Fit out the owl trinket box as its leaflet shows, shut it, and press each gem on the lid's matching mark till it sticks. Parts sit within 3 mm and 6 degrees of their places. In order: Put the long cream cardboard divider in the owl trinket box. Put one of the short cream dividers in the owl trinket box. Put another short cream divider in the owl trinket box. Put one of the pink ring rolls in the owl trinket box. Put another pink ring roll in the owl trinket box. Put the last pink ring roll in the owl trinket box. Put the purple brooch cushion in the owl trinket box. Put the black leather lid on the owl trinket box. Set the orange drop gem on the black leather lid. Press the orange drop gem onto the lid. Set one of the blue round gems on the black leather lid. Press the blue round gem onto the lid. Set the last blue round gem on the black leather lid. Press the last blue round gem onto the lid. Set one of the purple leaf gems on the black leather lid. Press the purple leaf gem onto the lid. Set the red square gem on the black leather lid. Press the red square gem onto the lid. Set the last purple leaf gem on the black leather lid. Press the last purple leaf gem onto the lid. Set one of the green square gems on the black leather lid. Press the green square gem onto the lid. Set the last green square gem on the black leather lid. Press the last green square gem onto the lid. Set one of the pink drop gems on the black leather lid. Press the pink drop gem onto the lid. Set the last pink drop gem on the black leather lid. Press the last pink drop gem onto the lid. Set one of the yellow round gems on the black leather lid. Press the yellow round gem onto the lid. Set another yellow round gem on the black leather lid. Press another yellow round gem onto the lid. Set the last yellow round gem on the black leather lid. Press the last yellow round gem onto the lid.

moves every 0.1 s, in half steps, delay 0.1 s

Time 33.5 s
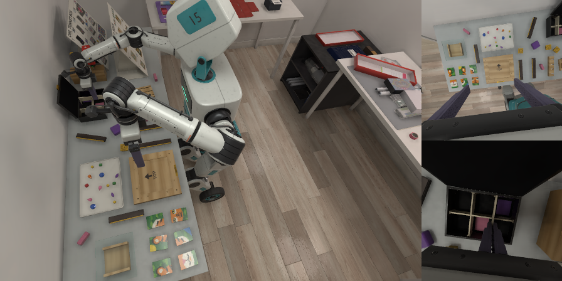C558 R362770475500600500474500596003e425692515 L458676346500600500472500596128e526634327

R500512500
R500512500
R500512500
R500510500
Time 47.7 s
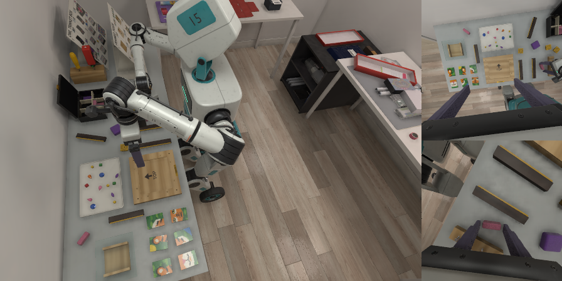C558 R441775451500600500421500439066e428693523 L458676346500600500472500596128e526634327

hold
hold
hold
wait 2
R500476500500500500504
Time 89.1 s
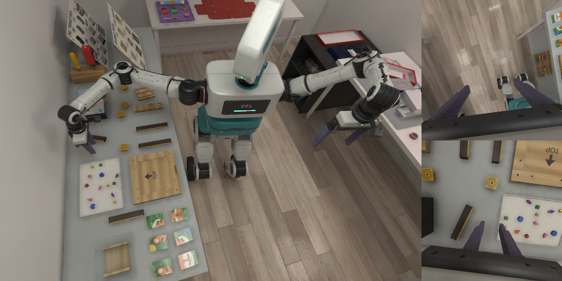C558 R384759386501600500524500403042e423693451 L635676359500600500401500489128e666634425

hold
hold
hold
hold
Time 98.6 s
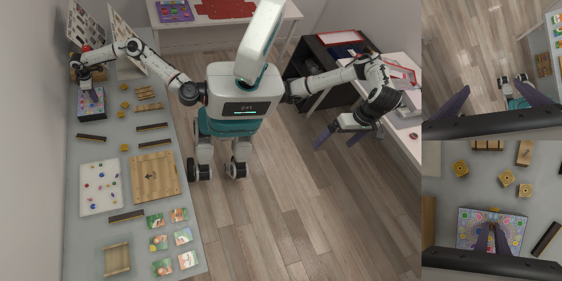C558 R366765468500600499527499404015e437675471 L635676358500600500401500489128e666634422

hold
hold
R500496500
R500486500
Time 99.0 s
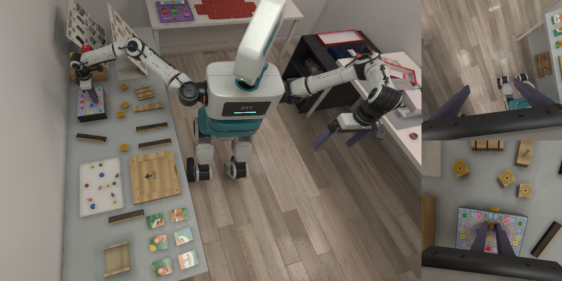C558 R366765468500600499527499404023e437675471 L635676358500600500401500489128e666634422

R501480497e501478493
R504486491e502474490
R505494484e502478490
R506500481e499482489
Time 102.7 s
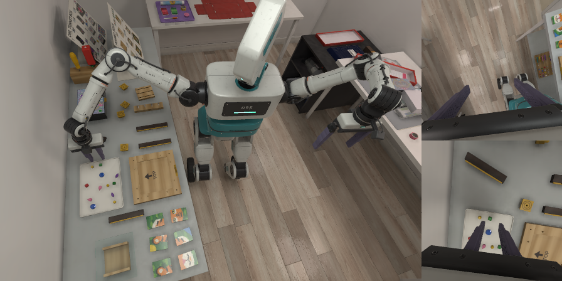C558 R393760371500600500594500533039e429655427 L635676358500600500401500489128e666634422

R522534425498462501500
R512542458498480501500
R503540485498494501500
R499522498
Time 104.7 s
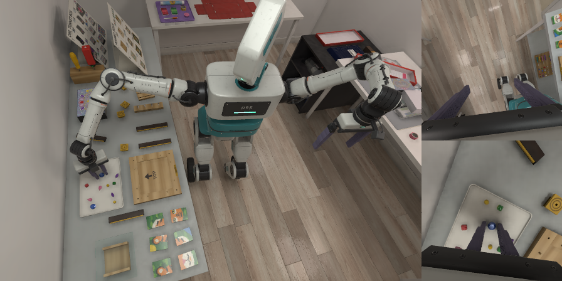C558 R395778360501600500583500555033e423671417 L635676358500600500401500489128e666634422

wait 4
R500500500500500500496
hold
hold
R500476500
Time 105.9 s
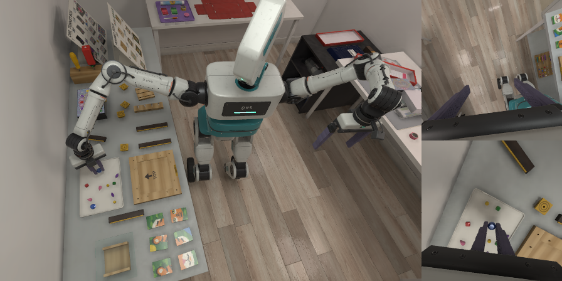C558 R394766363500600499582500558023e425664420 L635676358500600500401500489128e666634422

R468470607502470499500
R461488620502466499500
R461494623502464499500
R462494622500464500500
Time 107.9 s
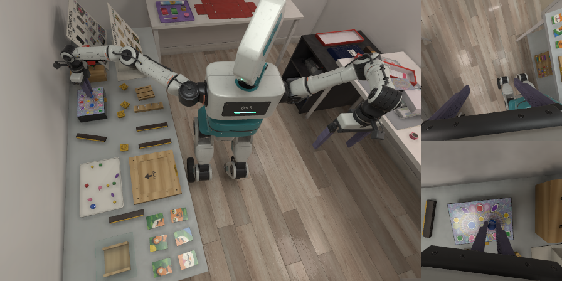C558 R358760474501600500497500600023e431681463 L635676358500600500401500489128e666634422

hold
R501512502
R501524502
R501526502
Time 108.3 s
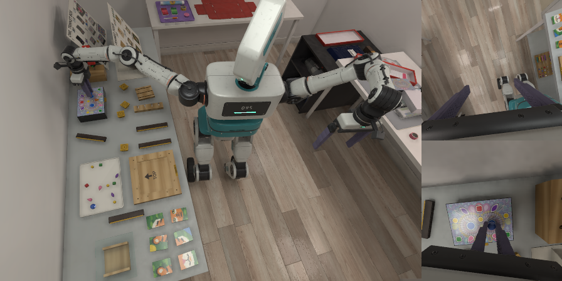C558 R358761474500600500497500600023e431681463 L635676358500600500401500489128e666634422

R500520500
R499512498
hold
R500500500
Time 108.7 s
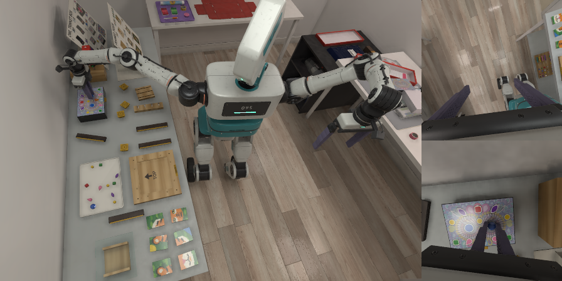C558 R358765474500600500497500600023e431684463 L635676358500600500401500489128e666634422

hold
hold
hold
R500500500500500500515
R500500500500500500508
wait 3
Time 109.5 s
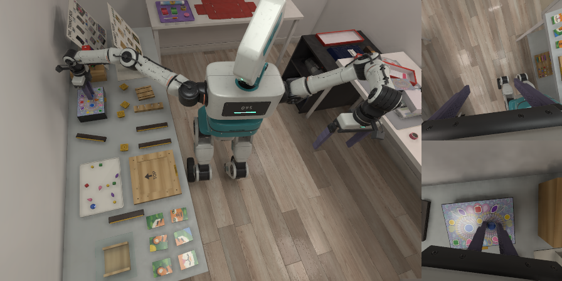C558 R358765474500600500497500600031e431684463 L635676358500600500401500489128e666634422

hold
R500494500
R500482500
R500480496
R501486488
R501494481
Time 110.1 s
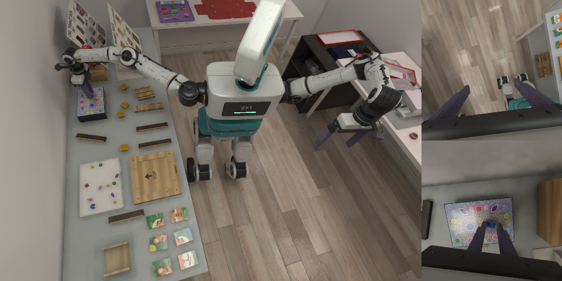C558 R358762474500600500497500600031e431682463 L635676358500600500401500489128e666634422

R501500477
R501504481
R500508491
R499510498
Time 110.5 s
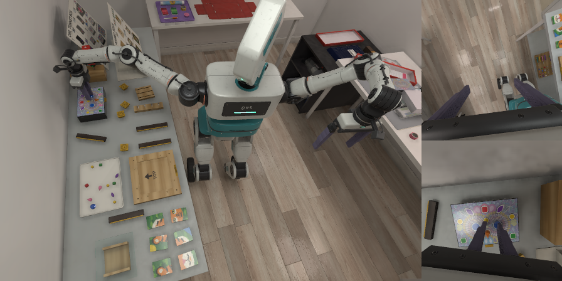C558 R358762470500600500497500600031e431680463 L635676358500600500401500489128e666634422

R499514498
R500512500
hold
R500512500500500500500
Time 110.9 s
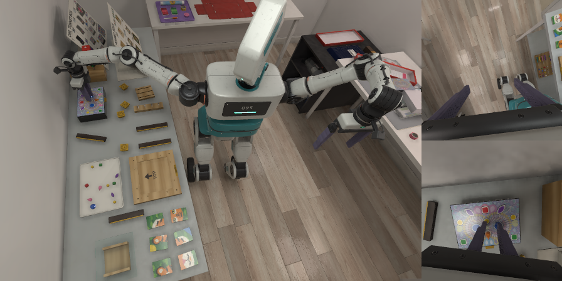C558 R358763469500600500498500600031e431681463 L636676358500600500401500489128e666634422

hold
hold
R500482500
R503456492497498499500
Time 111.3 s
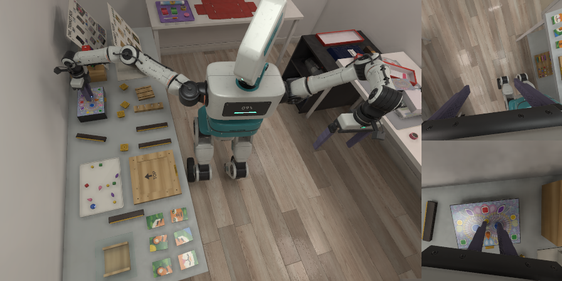C558 R358763469499600501498499600030e431680464 L636676358500600500401500489128e666634422

R513458452498486501500
R525478406501474502500
R530496382502468499500e511458494
R530502378499466498500
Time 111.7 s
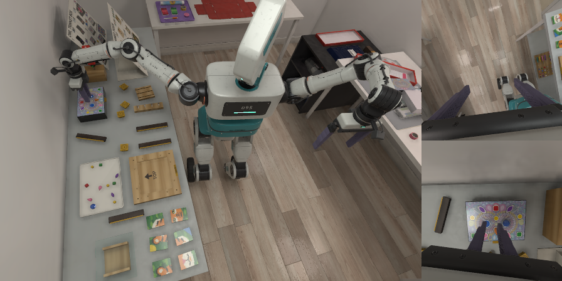C558 R361756459499600501487499599031e434671464 L636676358500600500401500489128e666634422

R529504376497464499500
R532504377499464498500
R534506376499464498500
R532506377498466501500e484496465
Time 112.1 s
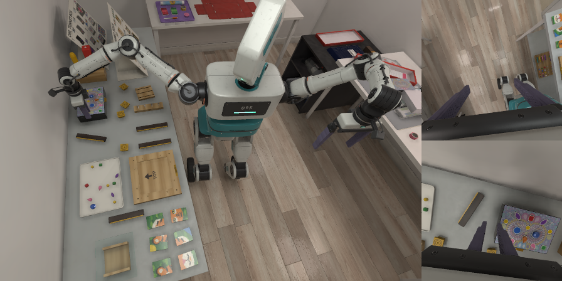C558 R368757432499600501461499592031e433665459 L635676358500600500401500489128e666634422

R530504378498466501500e479506461
R532504377499464498500e476512454
R532506377499464498500e475516448
R530506378499466498500e476520442
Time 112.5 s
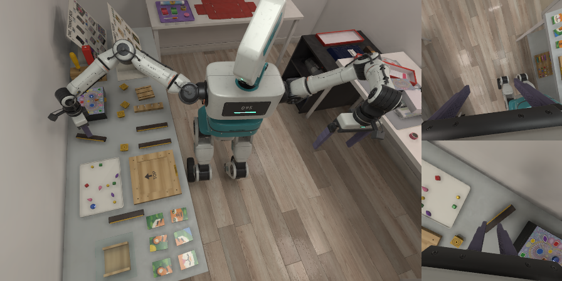C558 R375758405499600501438499578031e429665450 L635676358500600500401500489128e666634422

R532506377499466498500e476528438
R532504377498466501500e476532433
R530504378498466501500e479540430
R530506378500464500500e481558426
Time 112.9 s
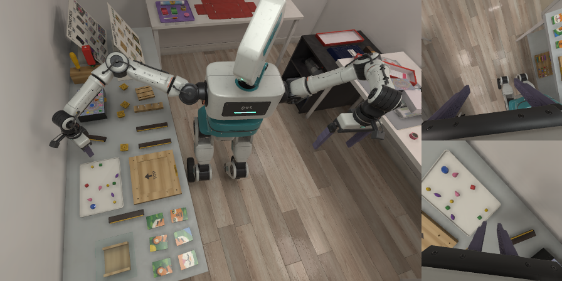C558 R382759377500600501419499559031e424671436 L635676358500600500401500489128e666634422

R531506375500464500500
R531504375498466501500
R530506378498466501500
R530508380498466501500
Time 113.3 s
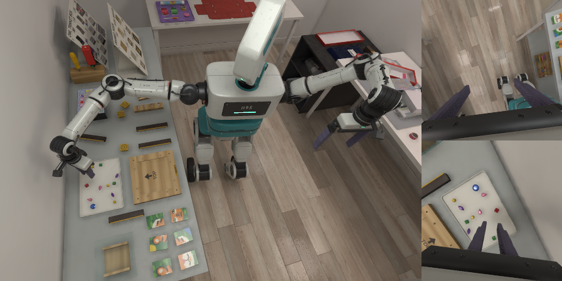C558 R389760350500600501407500535031e421686417 L635676358500600500401500489128e666634422

R527520393498470501500
R521530412498476501500
R510538450499486503500
R501540484499494503500
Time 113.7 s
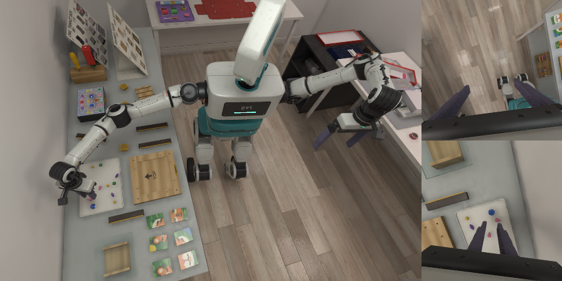C558 R395764327501600500401501514031e427702394 L635676358500600500401500489128e666634422

R496526500
hold
hold
R500500500
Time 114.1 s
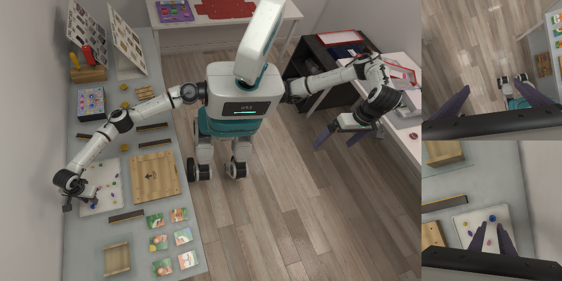C558 R395770325500600500401500511031e428704392 L635676358500600500401500489128e666634422

R499504498500502500503
R499516489500506500500
R499532480500510500500
R496540484500508500500
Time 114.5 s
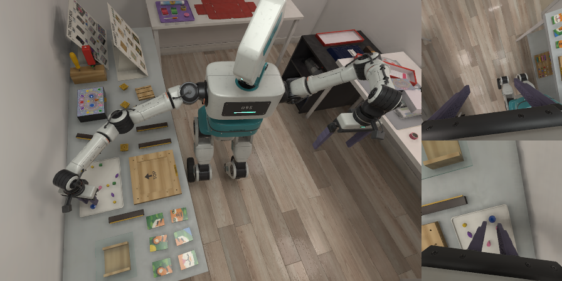C558 R395771324500600500401500513031e429705391 L635676358500600500401500489128e666634422

R497536490500504500500
R496520497
hold
R500500500
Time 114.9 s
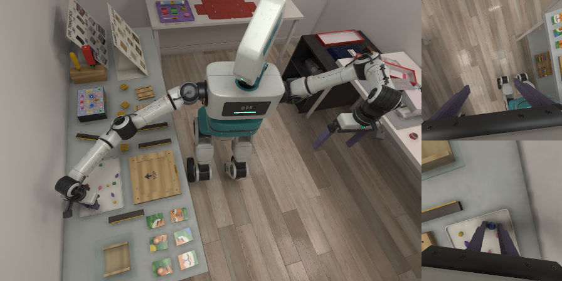C558 R394778322500600500401500517034e432707386 L635676358500600500401500489128e666634422

hold
R500500500500500500485
hold
hold
hold
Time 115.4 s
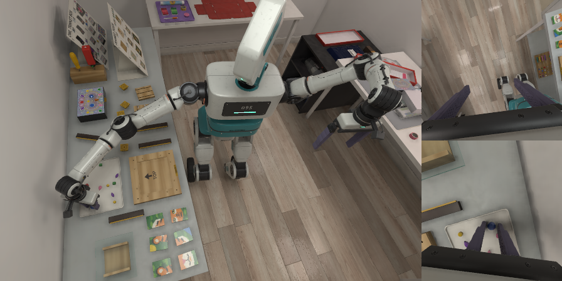C558 R394778322500600500401500517034e432708386 L635676358500600500401500489128e666634422

hold
hold
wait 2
R500476500
R499452503
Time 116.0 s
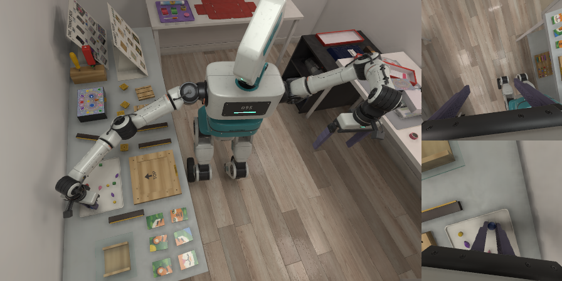C558 R394778322500600500401500517023e432708386 L635676358500600500401500489128e666634422

R497428515
R492418536500498500500
R483438570500494500500
R475470603501490497500
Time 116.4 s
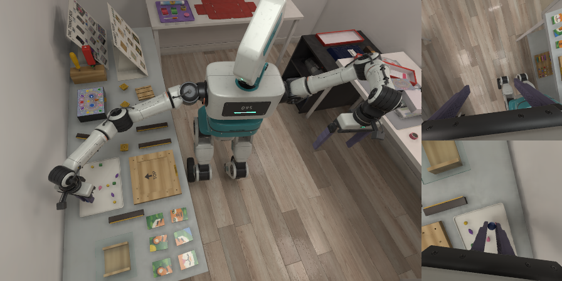C558 R393762327499600499401499516023e428702392 L635676358500600500401500489128e666634422

R474486618501488497500
R475490620501488497500
R475492620501488497500e498406598
R473494620499488498500e506426589
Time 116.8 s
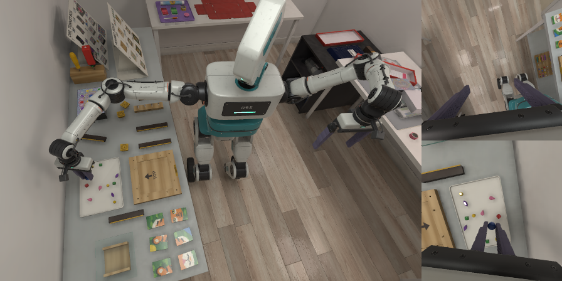C558 R387759352499600500400499507023e421686417 L635676358500600500401500489128e666634422

R473496620499490498500e514438583
R473496620502490499500
R472494619502490499500
R472496619502490499500
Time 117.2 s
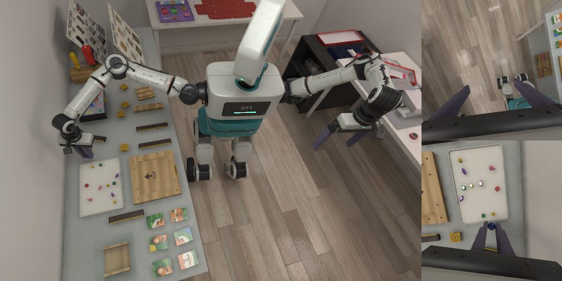C558 R381758379500600500400500499023e424671435 L635676358500600500401500489128e666634422

R472496619502492499500
R472498619500494500500
R472500619e523498560
R472500619e520506555
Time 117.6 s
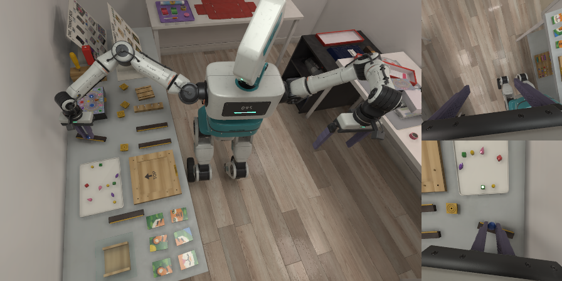C558 R375757405500600499400500493023e429665450 L635676358500600500401500489128e666634422

R472502619
R472504619
R472504619502504499500
R471506617502506499500
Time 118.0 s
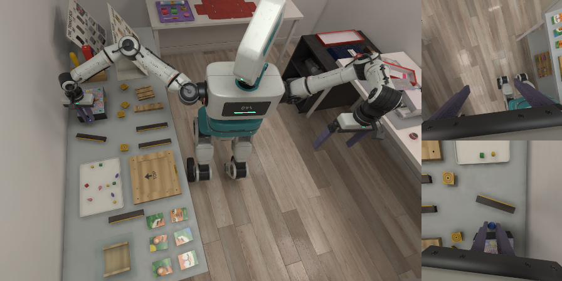C558 R369758431500600499400500493023e433667461 L635676358500600500401500489128e666634422

R474506609501506502500
R478506595501506502500
R484504572503506501500
R489502547
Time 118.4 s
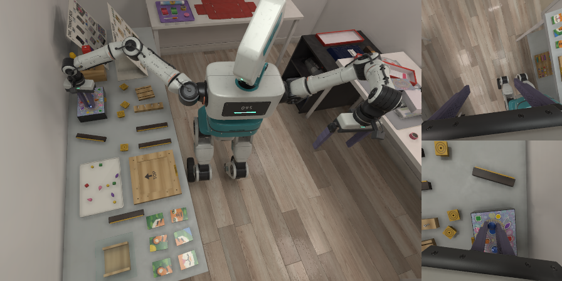C558 R364759454500600499400500498023e435672467 L635676358500600500401500489128e666634422

R494502523
hold
R500500500500502500500
hold
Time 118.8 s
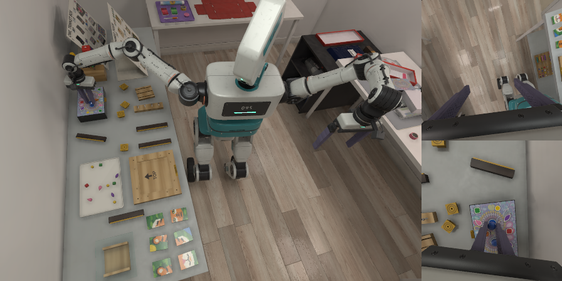C558 R363760458500600500400500499023e435674467 L635676358500600500401500489128e666634422

R499502498
R497512499
R497524499
R497526499
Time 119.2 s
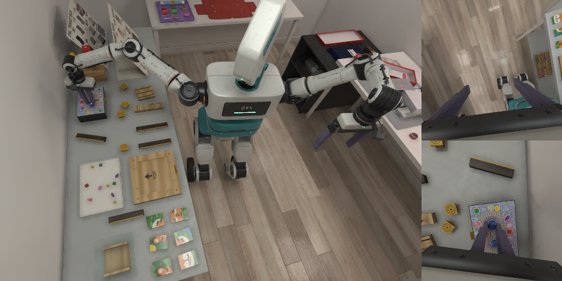C558 R363761458500600500400500500023e435674467 L635676358500600500401500489128e666634422

R497520499
R500512500
R500504500
hold
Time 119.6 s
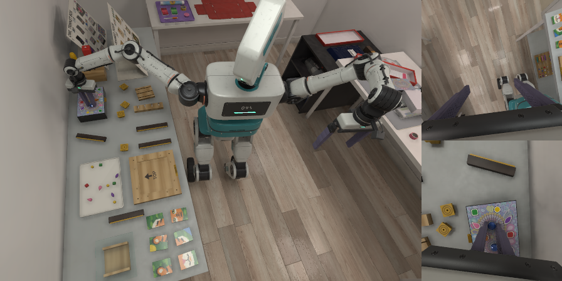C558 R362765458500600500400500500023e434677467 L635676358500600500401500489128e666634422

hold
R500500500500500500514
R500500500500500500508
hold
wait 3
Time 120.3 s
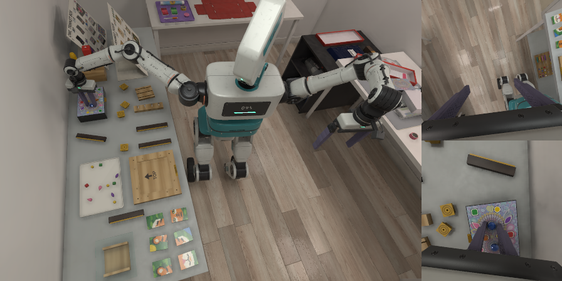C558 R362765458500600500400500500031e434677467 L635676358500600500401500489128e666634422

R500494500
R500482500
R504480500
R513486500
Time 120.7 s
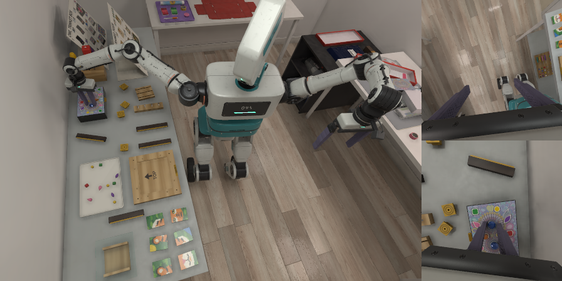C558 R362763458500600500400500500031e434676467 L635676358500600500401500489128e666634422

R521494500e517490520
R523500501
R520506499
R509508500
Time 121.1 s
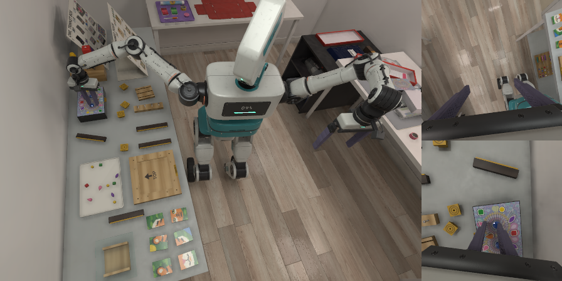C558 R367762458500600500400500500031e437673470 L635676358500600500401500489128e666634422

R503510501
R500514500
R500512500
hold
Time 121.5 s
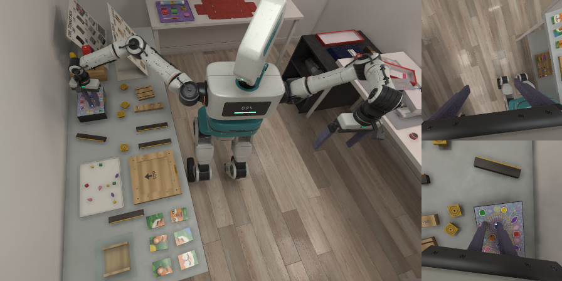C558 R367763458499600500400499500031e438673471 L636676358500600500401500489128e666634422

hold
R500484500
R503460492
R515458456500494500500
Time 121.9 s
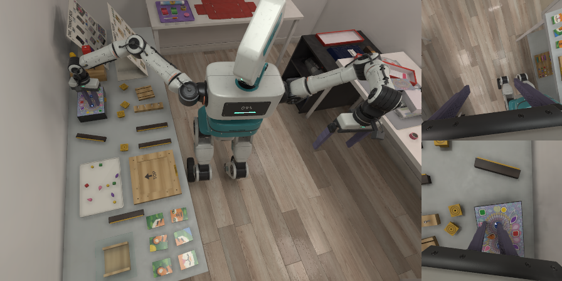C558 R367761458500600500400500500031e438672471 L635676358500600500401500489128e666634422

R530476416498490501500
R539494394500486500500
R540504386500484500500
R540506384500484500500e489484474
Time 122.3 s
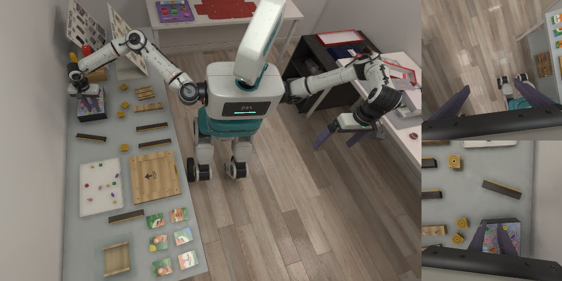C558 R374757439499600500400499491031e440665469 L635676358500600500401500489128e666634422

R541504385499486498500e482492471
R541504385499486498500e479494464
R541506385499484498500
R541506385500484500500
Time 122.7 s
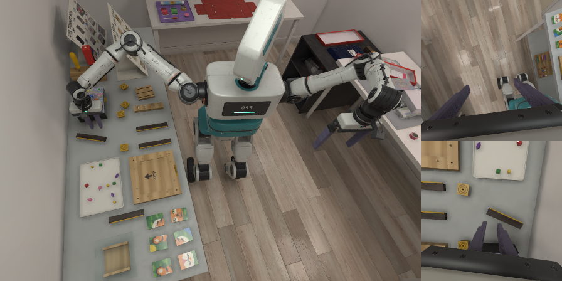C558 R383758414499600500402499480031e436662462 L635676358500600500401500489128e666633422

R540506386498484501500
R541506385497484499500
R541506385499484498500
R541506385500484500500e469532437
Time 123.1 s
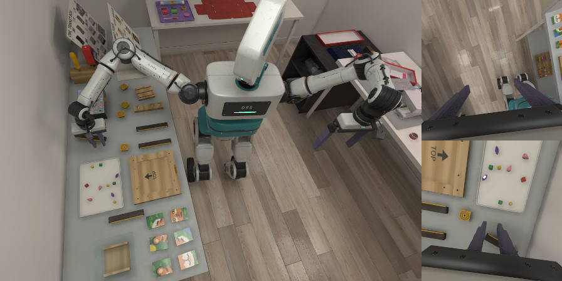C558 R392759389499600500405499468031e430662450 L635676358500600500401500489128e666633422

R540504386500486500500
R539504385499486498500
R540506386499484498500
R541506385498484501500
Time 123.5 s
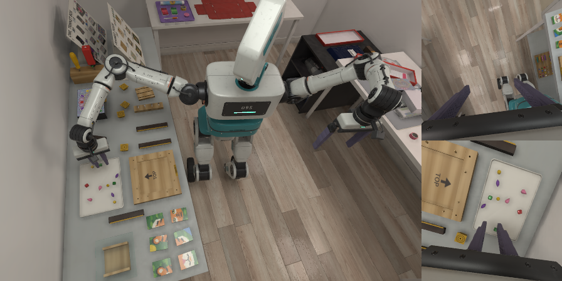C558 R401760363500600501409500457031e424670434 L635676358500600500401500489128e666634422

R540508388498486501500
R534520405498488501500
R526534425498490501500
R514540459
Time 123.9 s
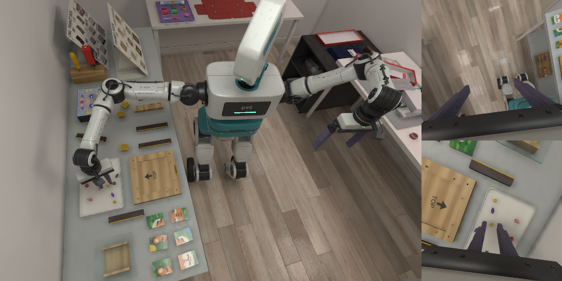C558 R409763341500600500414500448031e421686417 L635676358500600500401500489128e666634422

R504538486500498500500
R499524498
hold
hold
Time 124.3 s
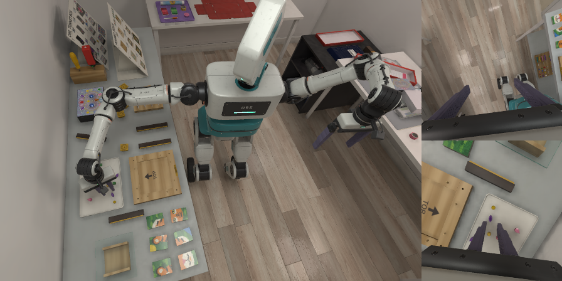C558 R410770337500600500415500447031e421693411 L635676358500600500401500489128e666634422

hold
hold
R509518495500496500493
R518534491500494500500
R516540492
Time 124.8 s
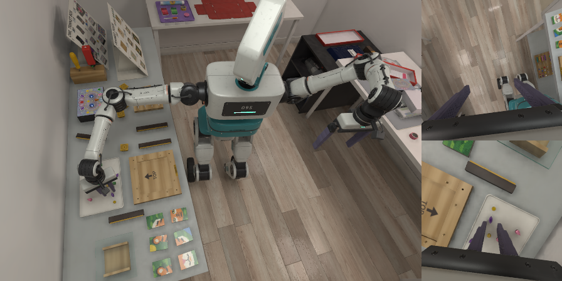C558 R412772337500600500416500445031e421693411 L635676358500600500401500489128e666634422

R507536496498498501500
R502522499
hold
R500500500
